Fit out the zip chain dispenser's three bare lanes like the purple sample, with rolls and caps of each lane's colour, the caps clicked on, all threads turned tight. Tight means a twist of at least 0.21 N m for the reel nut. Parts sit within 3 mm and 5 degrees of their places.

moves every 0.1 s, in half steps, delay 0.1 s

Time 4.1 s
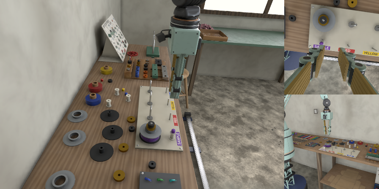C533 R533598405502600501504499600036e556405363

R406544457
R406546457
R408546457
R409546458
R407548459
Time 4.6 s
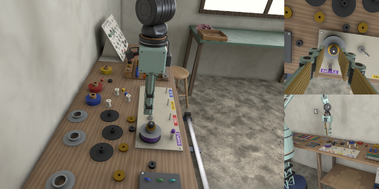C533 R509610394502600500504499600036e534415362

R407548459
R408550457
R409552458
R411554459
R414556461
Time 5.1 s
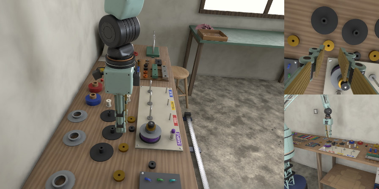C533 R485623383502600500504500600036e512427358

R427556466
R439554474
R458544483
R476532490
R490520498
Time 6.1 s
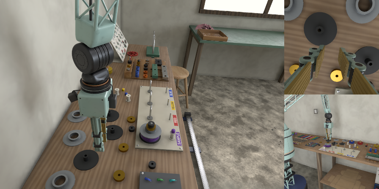C533 R471637376500600500504500600036e498439357

R496496495
R479486485
R460480473
R447488462
R447502462
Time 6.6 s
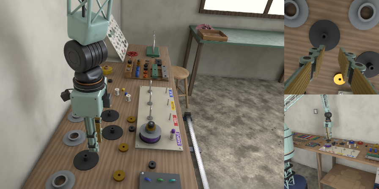C533 R464634371500600500504500600036e495437351

R462516473
R484518487
R495512498
hold
R500500500
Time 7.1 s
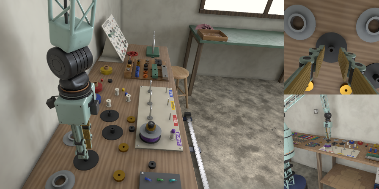C533 R458637367500600500504500600036e491440348

hold
R500508500
R500526500
R499542498
R499540498
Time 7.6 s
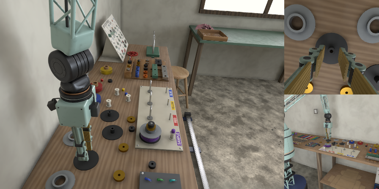C533 R458642367500600500504500600036e488444350

R500526500
R500512500
hold
hold
R500498500500500500475
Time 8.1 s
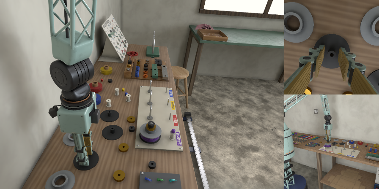C533 R458645367500600500504500600036e487447351

hold
hold
hold
hold
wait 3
R508480508
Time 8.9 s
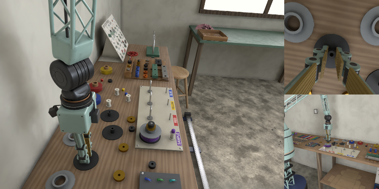C533 R458645367500600500504500600019e487447351

R518460516
R536446535
R550448552500500500500
R565452566
R571458570
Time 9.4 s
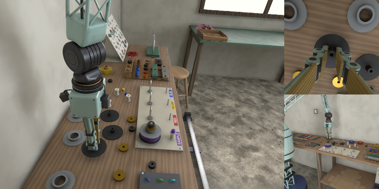C533 R469633378499600500504500600019e500436356

R571466570
R572470572
R574474571
R574476573
R574478573
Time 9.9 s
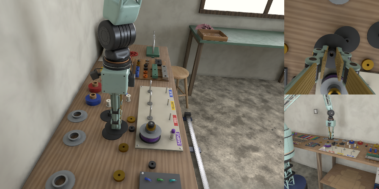C533 R488625397499600499504501600019e518429368

R575482575
R575486575
R575486575
R573490575
R572492572
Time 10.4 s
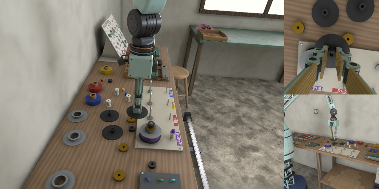C533 R508620416499600499504501600019e535427380

R561498563
R550502551
R534508533
R519510520
R507508510
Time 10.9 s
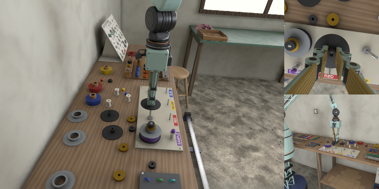C533 R519621428499600499504501600019e544429387

R502504504
hold
hold
hold
hold
R500504500
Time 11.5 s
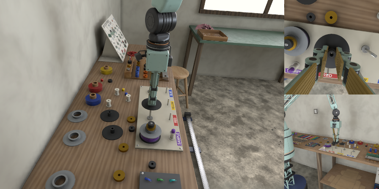C533 R520622428500600500504500600019e543429387

R500508500
R500510500
R500512500
R500512500
R500512500
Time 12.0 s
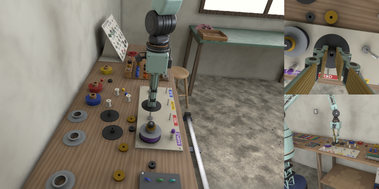C533 R520624428500600500504500600019e542431389

R500510500
R500510500
R500512500
R500512500
R500512500
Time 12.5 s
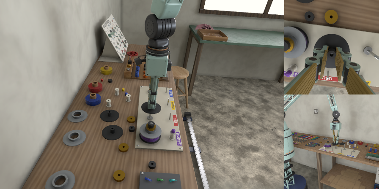C533 R520628428500600500504500600019e541433390

R500512500
R500512500
R500510500
R500498500
hold
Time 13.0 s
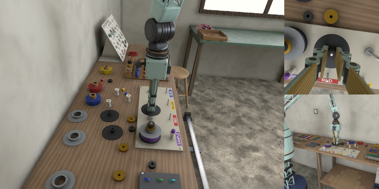C533 R520630429500600500504500600019e541435392

hold
hold
hold
hold
R499500498
R501502497
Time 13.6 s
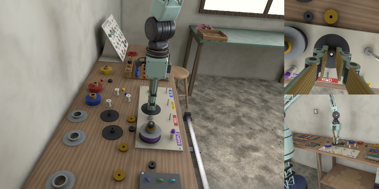C533 R520629429500600500504500600019e541434391

R501502497
R501500497
R500500496
hold
R501504497
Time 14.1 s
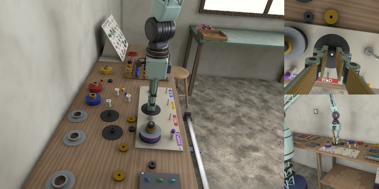C533 R520629428500600501504499600019e541434391

R502506499
hold
hold
hold
R500522500
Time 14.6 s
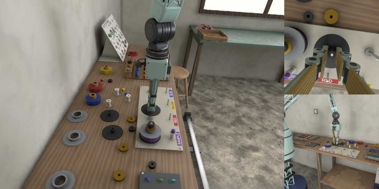C533 R520630428500600500504500600019e541435392

R500542500
R502550499
R501542497
R501530497
R501522497
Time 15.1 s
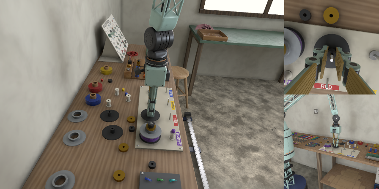C533 R520640428500600500504500600019e538443397

R502510499
hold
hold
hold
R501500497500500500515
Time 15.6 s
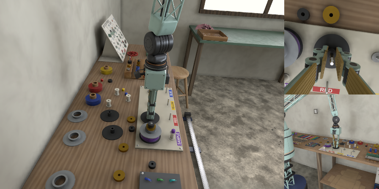C533 R520642428500600500504500600019e537444398

hold
hold
R499498503
hold
hold
